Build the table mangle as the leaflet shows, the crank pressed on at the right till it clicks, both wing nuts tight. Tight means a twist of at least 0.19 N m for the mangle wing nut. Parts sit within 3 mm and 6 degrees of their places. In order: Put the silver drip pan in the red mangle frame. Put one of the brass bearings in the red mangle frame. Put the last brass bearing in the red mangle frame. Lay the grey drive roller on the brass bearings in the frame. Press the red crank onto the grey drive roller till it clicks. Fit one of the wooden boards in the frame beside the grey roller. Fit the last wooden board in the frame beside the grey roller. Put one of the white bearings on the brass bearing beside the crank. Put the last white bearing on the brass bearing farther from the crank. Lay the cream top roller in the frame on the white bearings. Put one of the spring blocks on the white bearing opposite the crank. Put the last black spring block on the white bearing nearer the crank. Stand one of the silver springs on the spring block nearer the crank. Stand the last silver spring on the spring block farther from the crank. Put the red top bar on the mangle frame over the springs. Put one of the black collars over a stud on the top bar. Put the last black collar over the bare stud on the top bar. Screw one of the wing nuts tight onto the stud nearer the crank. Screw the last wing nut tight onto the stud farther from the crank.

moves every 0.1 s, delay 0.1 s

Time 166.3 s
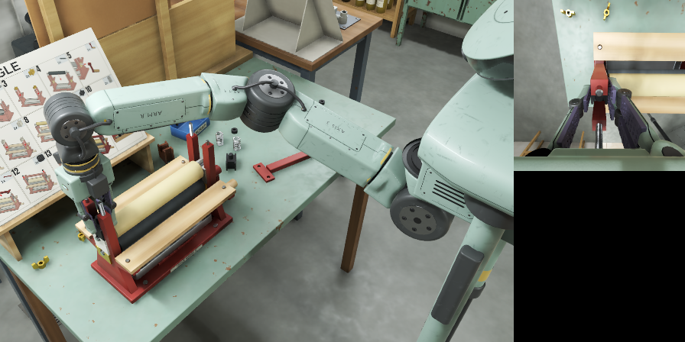C542 R427681411498600500564501577027e509635449

R500501500501500500511
hold
hold
hold
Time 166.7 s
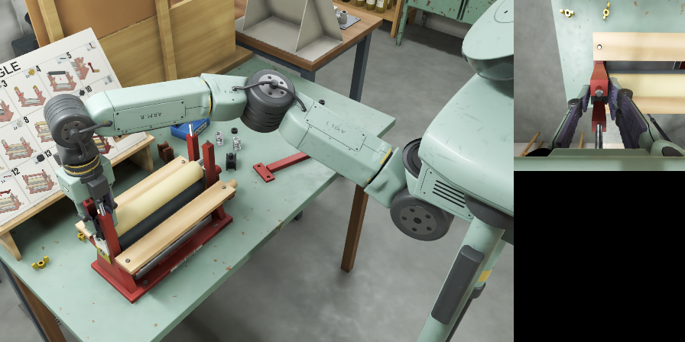C542 R427682411499600501564500577036e509635448

hold
hold
R500495500
R500490500500500500510
R500481499
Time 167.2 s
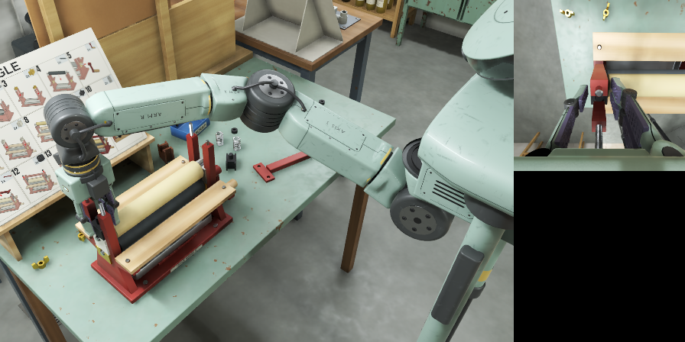C542 R427680412498600501564500577038e509634448

R500474500
R501467502
R501464504500501500500
R502470511500502500500
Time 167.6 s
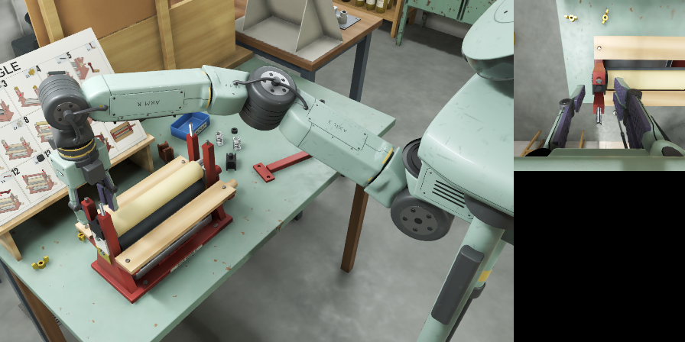C542 R427669412498600501564500577048e509629444

R504479521500504500500
R507490534500506500500
R510499542500507500500
R511506547499508500500
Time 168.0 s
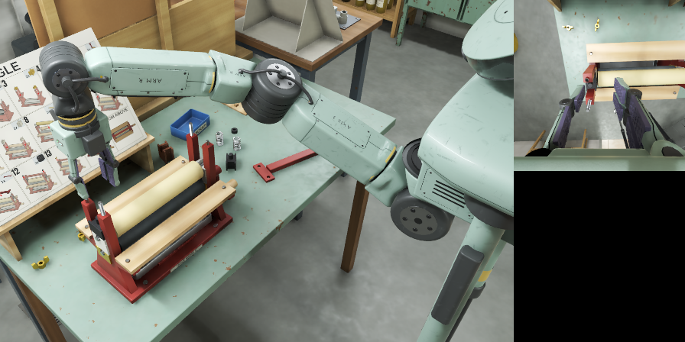C542 R429661423498600501569500572048e513627450

R510508548499508500500
R511509551500509499500
R511508548500509499500
R510507543500508500500
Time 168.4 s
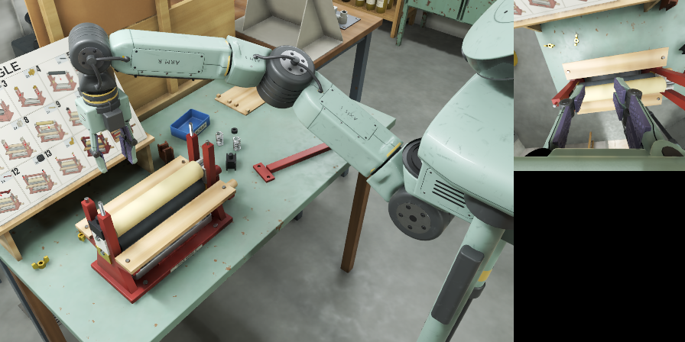C542 R433664443499600500577501563048e520628462

R508506537500506500500
R505504525500504500500
R503503515
R502501506501501500500
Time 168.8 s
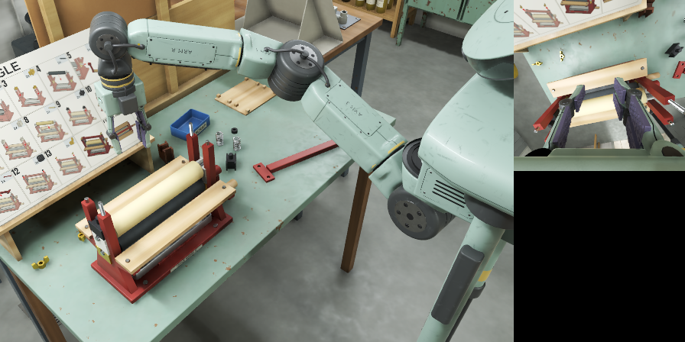C542 R436667457498600500582501557048e524629467

R501500502
hold
hold
B501500500
B509504500
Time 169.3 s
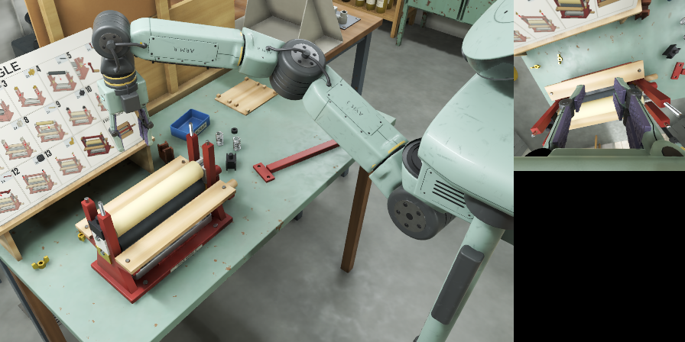C542 R436667458499600501583501556048e524629467

B522511500
B535519500
B543524500
B545525500
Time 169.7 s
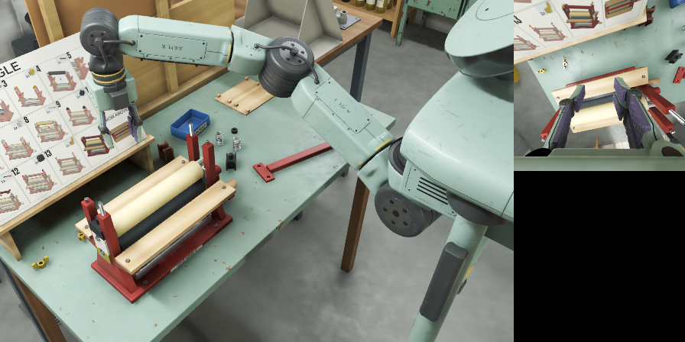C542 R425667460498600501583501556048e510629470

B540521500
B528514500
R501499500 B512506500
R502497499500500500500
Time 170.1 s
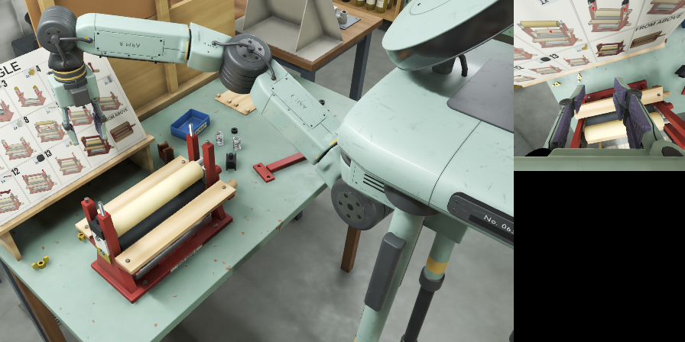C542 R408667464499600501583500556048e496629473

hold
hold
hold
hold
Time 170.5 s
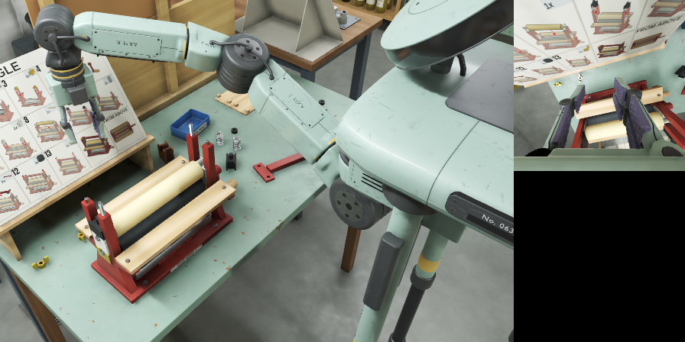C542 R409667464499600501583500556048e496629472

hold
R504502502500501500500
R509506505500502500500
R518510511500504500500
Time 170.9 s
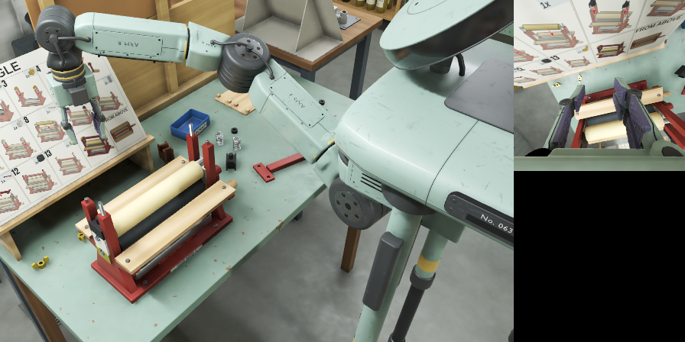C542 R411668464499600501583500555048e498629475

R526515516500505500500
R533519520499507500500
R538522522499508500500
R541523524499509499500
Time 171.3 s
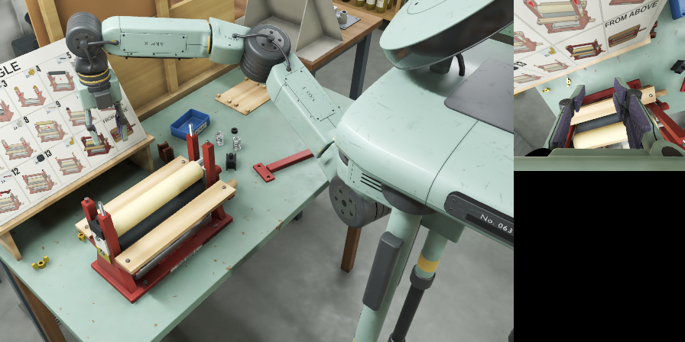C542 R423675472498600501588501547048e512629487

R542524524499509499500e540516530
R541523523499508499500e540521528
R541524524500508499500
R542524525500509499500
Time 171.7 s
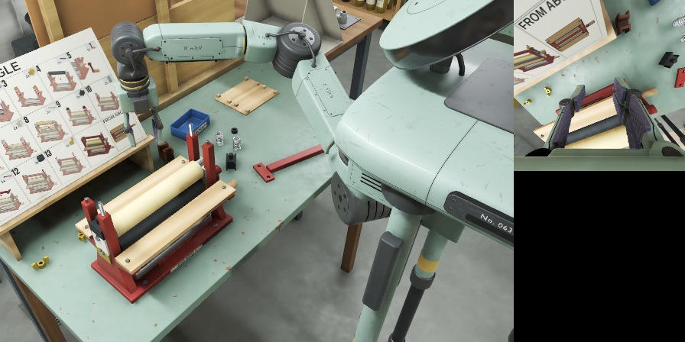C542 R441686483499600501594501535048e530635499

R541523524500509499500
R541524524499509499500
R541524523499508500500
R541524524500508500500
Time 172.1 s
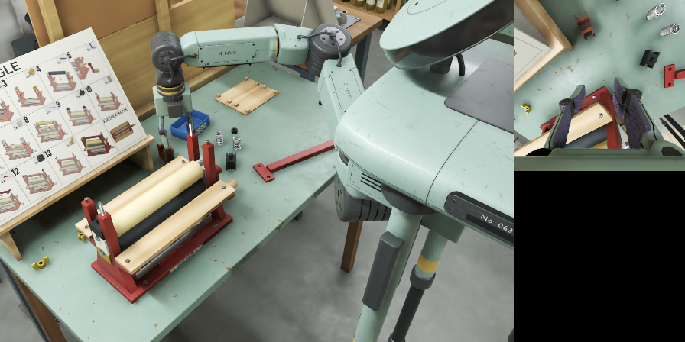C542 R458696493499600500597501523048e548639504

R541523524500509499500
R541523523499509499500
R539523523500508499500
R536521521500507499500
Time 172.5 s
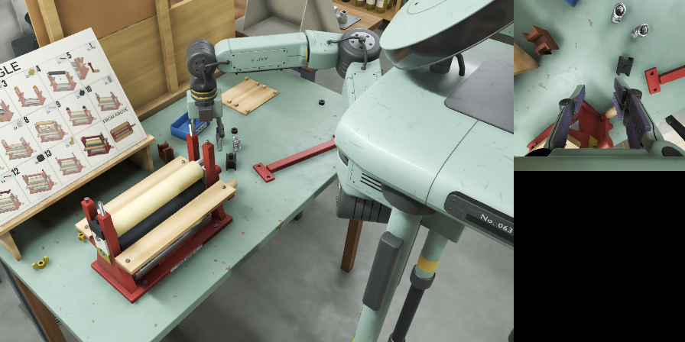C542 R475706504500600500599500511048e566642506

R530517517500506500500
R522512512500505500500
R513507507
R505503503
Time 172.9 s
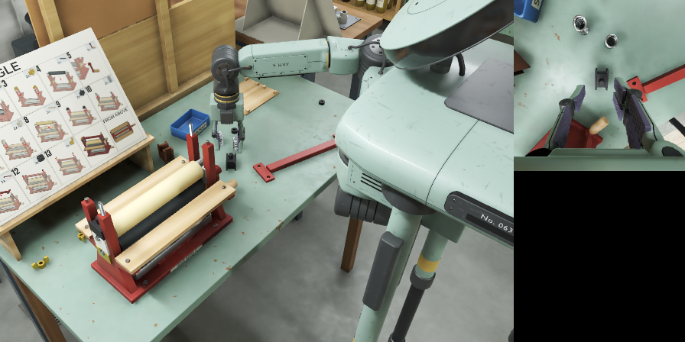C542 R485711509500600500600500504048e575645505

hold
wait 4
R501500500
hold
hold
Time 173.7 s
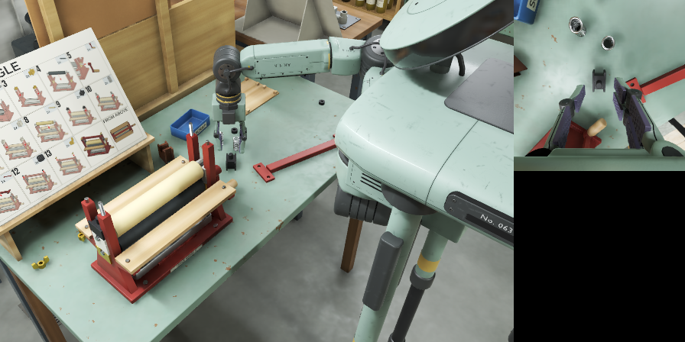C542 R486712509500600500600500504048e576645505

hold
R499503500500501500500
R499508500
R499515500
R499520500500501500500e499512503
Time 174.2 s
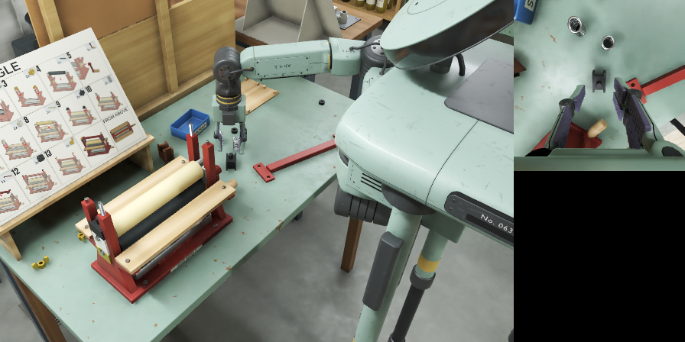C542 R485714509500600500600500503048e575646505

R500520499e499513503
R500517500
R500511500
R500506500
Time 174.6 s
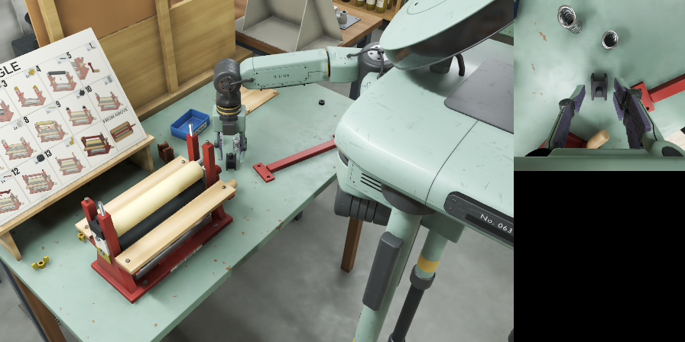C542 R485722509500600500600500502048e575651506

R500503500
R500501500
hold
R500500500500500500460
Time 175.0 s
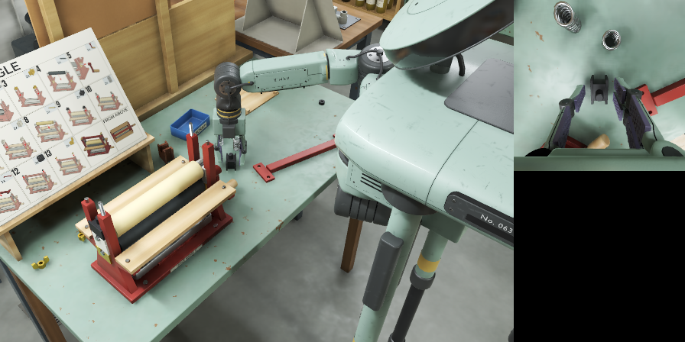C542 R485723509500600500600500502048e575651506

R500500500500500500460
R500500500500500500460
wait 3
R500500500500500500460
R500500500500500500463
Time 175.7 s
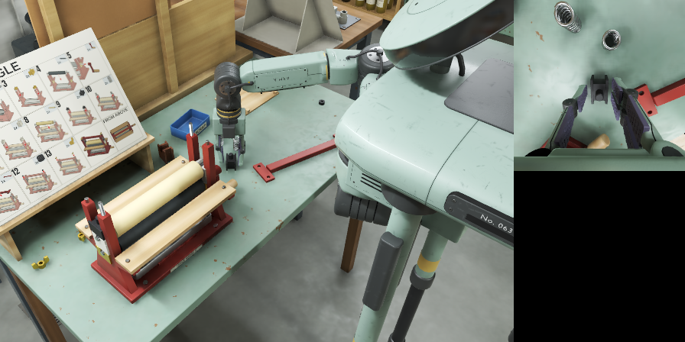C542 R485723509500600500600500502033e575651506

hold
hold
hold
hold
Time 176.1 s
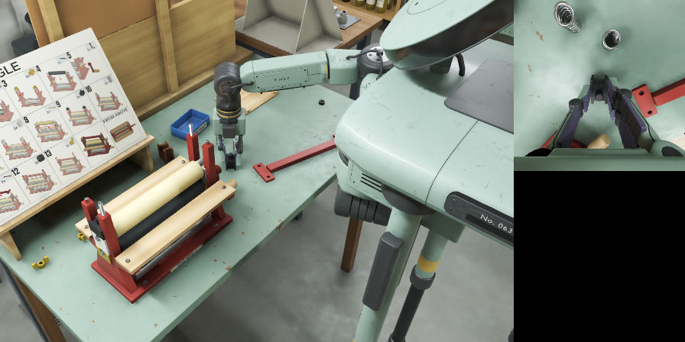C542 R485723509500600500600500502027e575651506

hold
hold
R500492500
R500483499
R499475497500498500500
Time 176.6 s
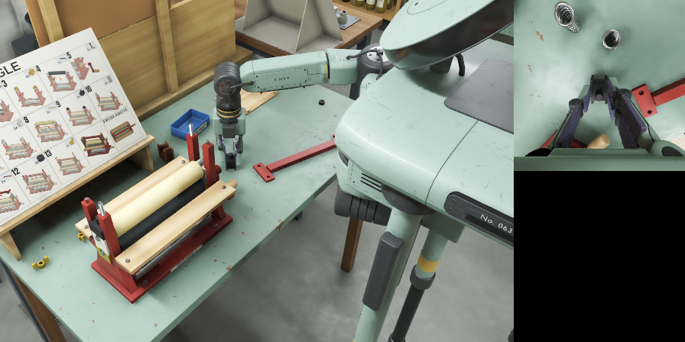C542 R485721509500600500600500502027e575649506

R498471493500496500500
R496468488500493499500
R494465483500491499500
R493461479500488500500
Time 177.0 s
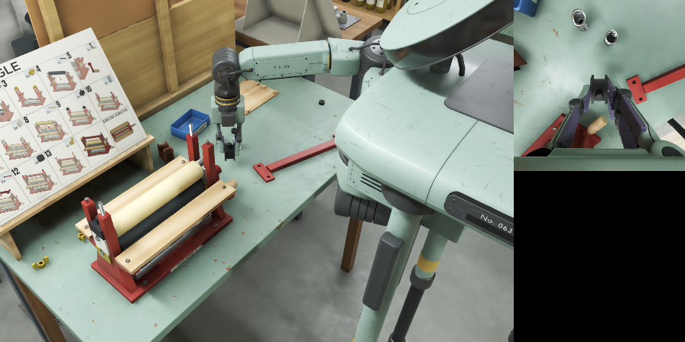C542 R484708506500600501600500510027e574642504

R492457477500487500500
R492454476499487500500
R492454476499487500500
R492454476500486500500
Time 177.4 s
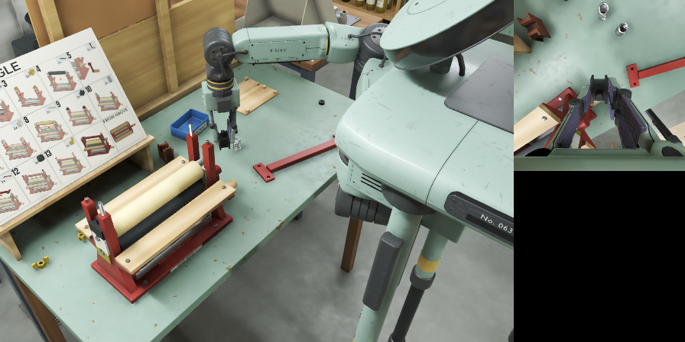C542 R481690496500600500596500528027e571634502

R492454475500486500500e486484495
R492455476500487500500
R492456477499487500500
R492458478499487499500
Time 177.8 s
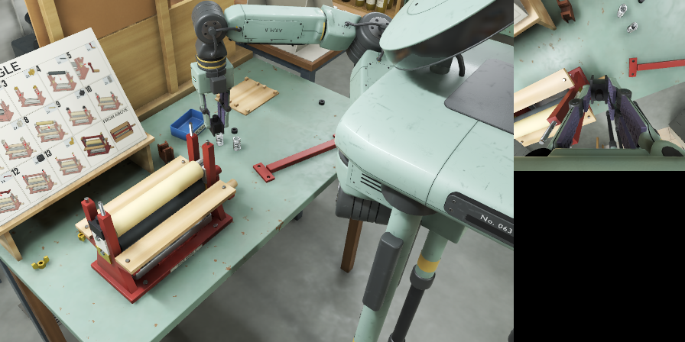C542 R478670485499600501589500546027e565627499

R493462478500488500500
R493470477500488500500
R492478476500487500500
R491490475500486500500
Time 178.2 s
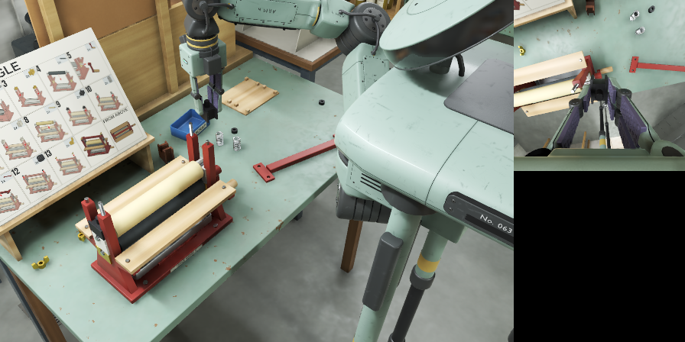C542 R475655475500600500578500562027e558621496

R491497475500486500500
R493500479500488500500
R496501486500492500500
R498501494
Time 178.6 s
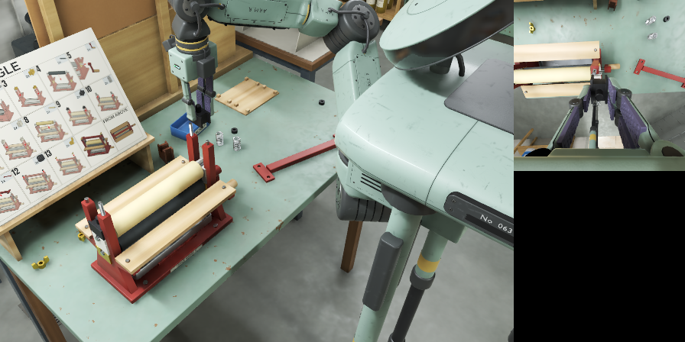C542 R472653466500600501566500575027e552620496

hold
hold
hold
R501503500
R501506500500499501500
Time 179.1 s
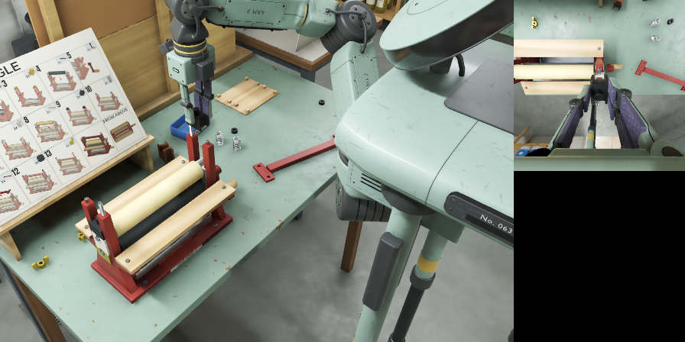C542 R472654465500600501564500576027e552621496

R500512500
R500518500
R500520500
R500518500
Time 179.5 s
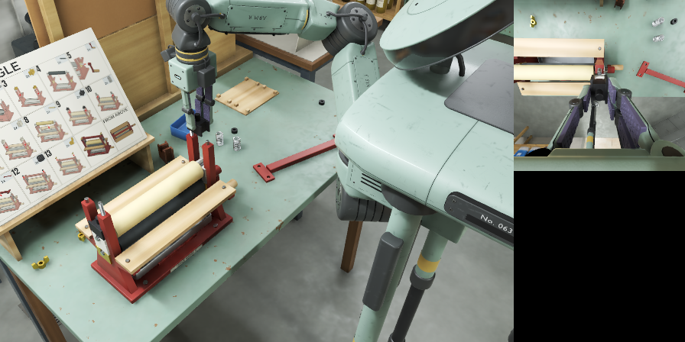C542 R472660465499600501564500577027e553624498

R500514500
R500512500
R500515500
R500520500e500512506
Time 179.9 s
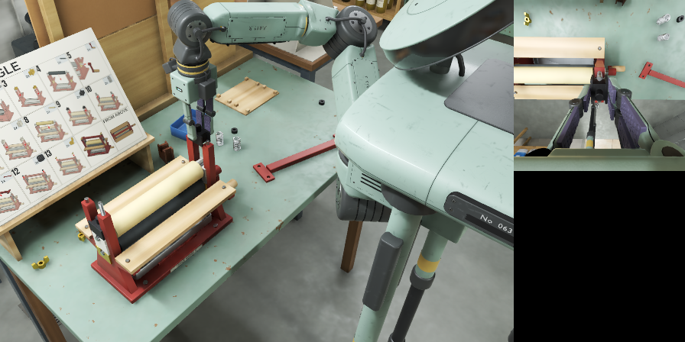C542 R472666465499600501564500577027e554626499

R500526500
R500529500
R500526500
R500519500
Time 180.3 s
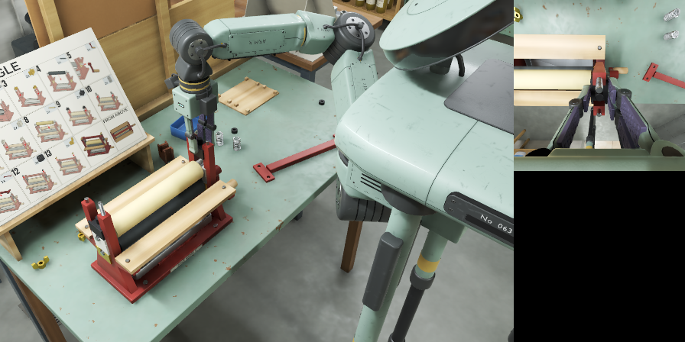C542 R472677465499600500564500577027e554631502

R500511500
R500506500
hold
R500501500
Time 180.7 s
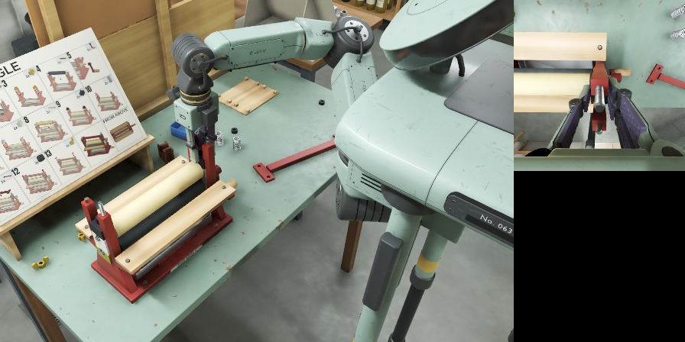C542 R472681465499600500564500577027e554633502

hold
hold
R500501500500500500511
hold
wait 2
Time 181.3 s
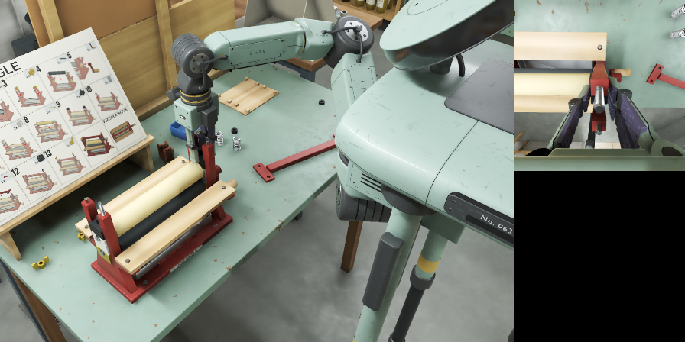C542 R472682465499600500564500577034e554633502

hold
hold
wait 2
R500495500
R500489500
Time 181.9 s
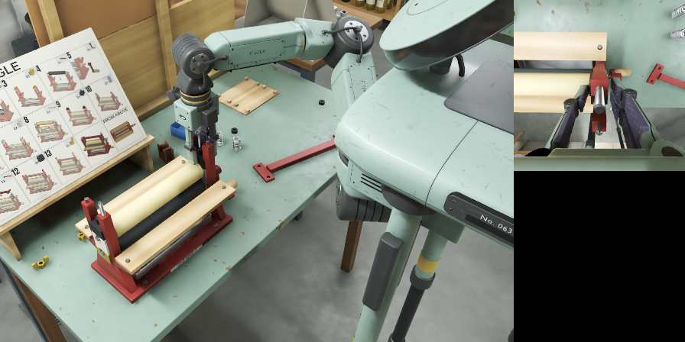C542 R472681465499600500564501577038e554632502

R500480500
R500471500
R500464500
R501462501
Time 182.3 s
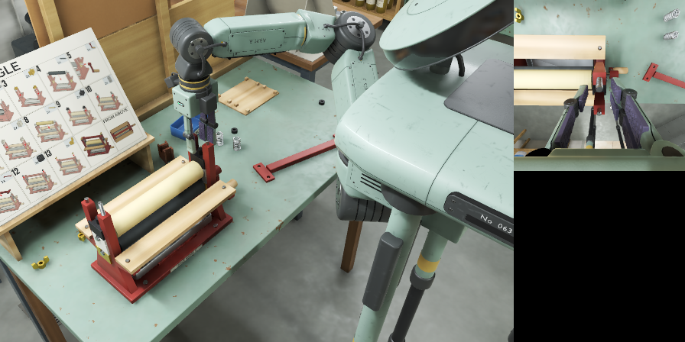C542 R472669465498600500564501577038e554628500

R503466508
R505471518500500500504
R508479530
R511487538
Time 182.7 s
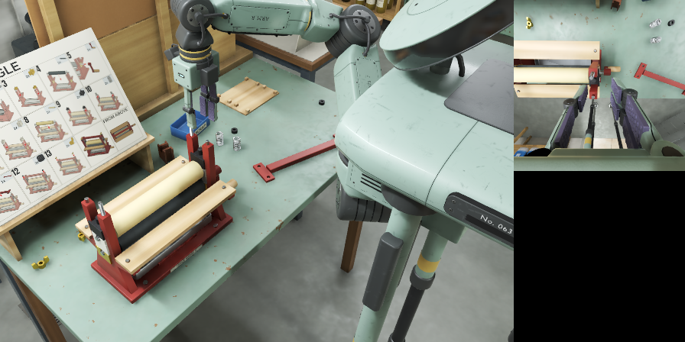C542 R474657472498600500564501577042e556624498

R511501537500500499500
R510515533
R508529532
R509537532
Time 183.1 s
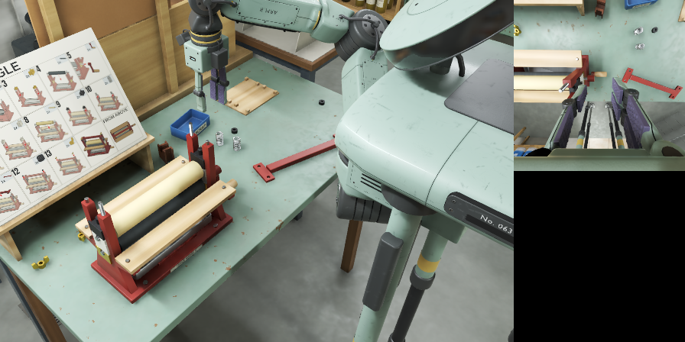C542 R478661487499600500564501577042e563630501

R510542533
R509542532e515528509
R509543533e516520505
R509543533e517510501
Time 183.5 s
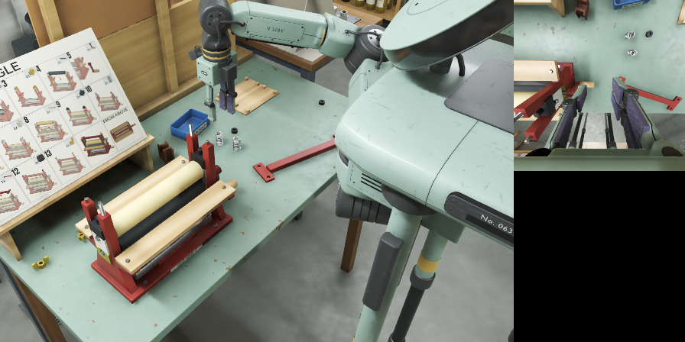C542 R481680501499600500564501577042e569640504

R510542533
R510542533500500500500
R510542533
R510542533
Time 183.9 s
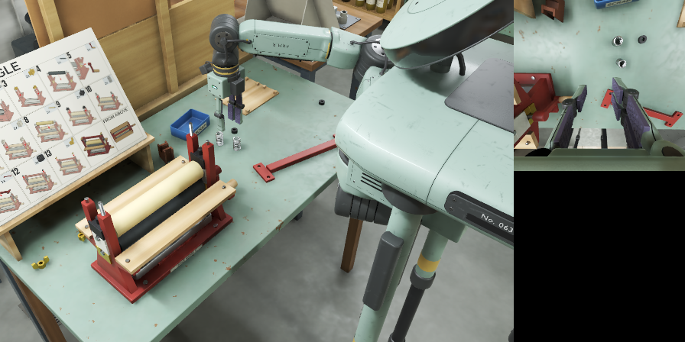C542 R485698515500600499564501577042e575648506

R509538530
R507532525
R505522517
R503514511
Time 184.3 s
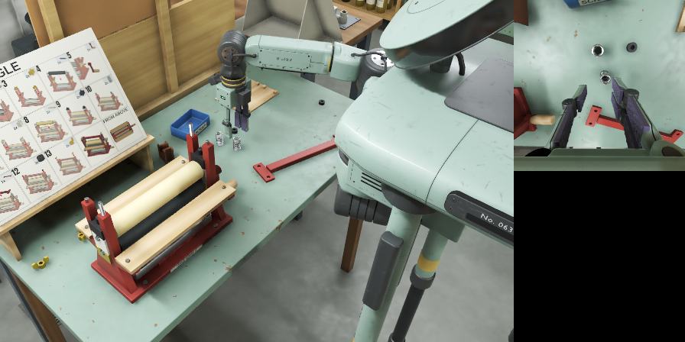C542 R488711526500600499564501577042e577655507

R501506505
hold
hold
hold
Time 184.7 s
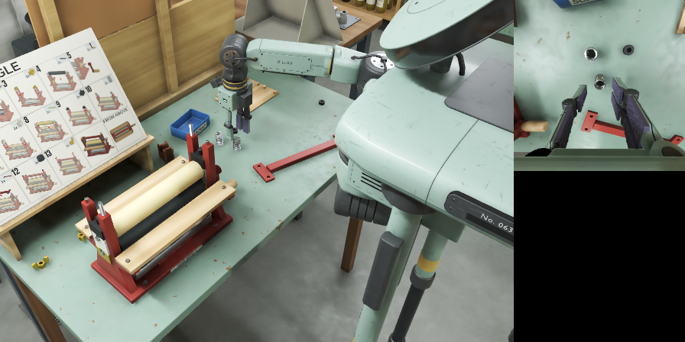C542 R489713527499600500564501577042e577656507

R500504501
R499510502500500499500
R499516501
R499518501
R500515501501501500500
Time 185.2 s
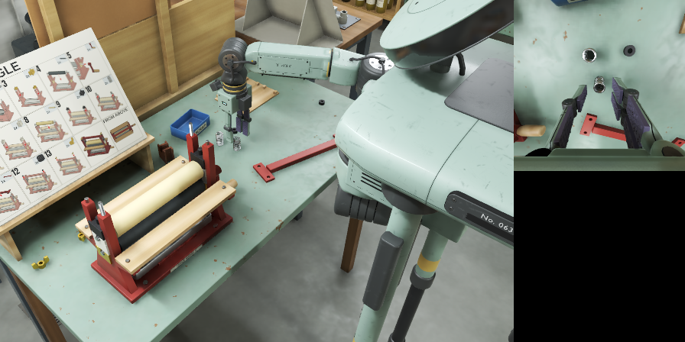C542 R488718528500600500564500577042e576659507

R500509500
R500504499
R500501500
hold
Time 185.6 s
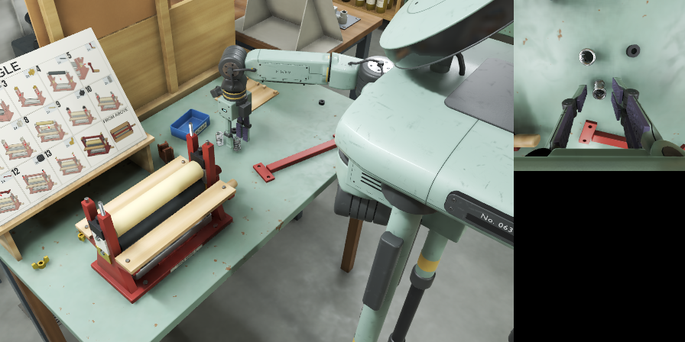C542 R488721528500600500564499577042e576660507

R500500500500500500473
R500500500
hold
hold
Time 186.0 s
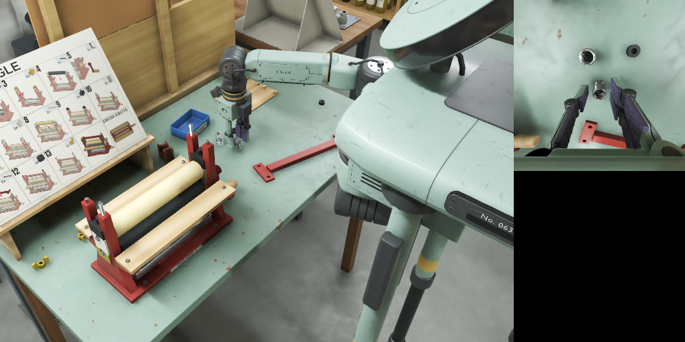C542 R488721528500600500564499576029e576660507

hold
hold
hold
hold
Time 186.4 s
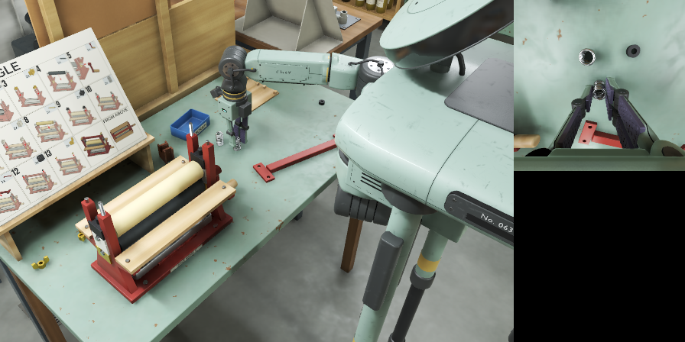C542 R488721528500600500564499576021e576660507

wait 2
R500491500
R500482499
R499475495
R497474490
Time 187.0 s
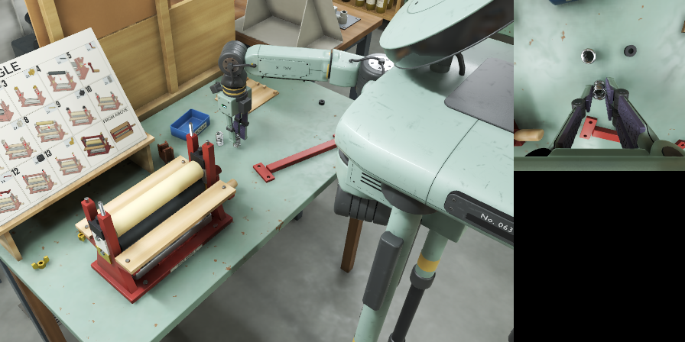C542 R488715527500600500564499576021e576656507

R494472483
R493470475
R491466470
R491463467
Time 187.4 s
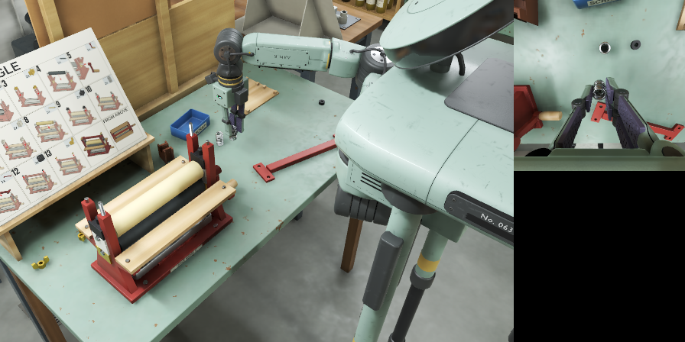C542 R485702517500600501564499576021e575649506

R490462465
R490463465
R490462466499500499500
R490462466
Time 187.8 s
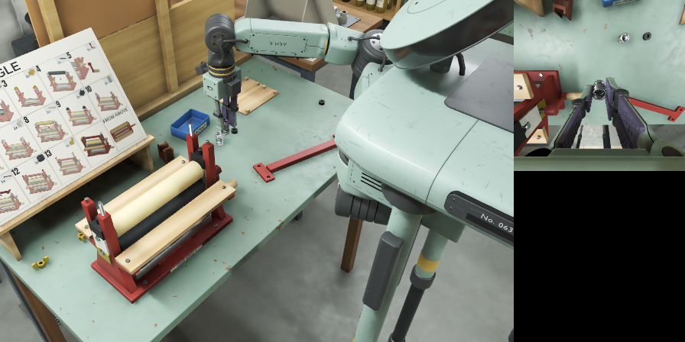C542 R482686502501600501564499577021e570639504

R490462466e484481495
R490463466
R490464467
R490466468
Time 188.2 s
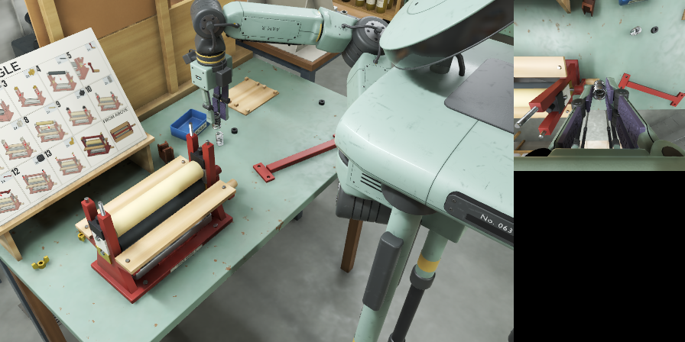C542 R478670488501600501564499577021e564630501

R490469467
R490472466
R489474464
R490476465e477488493
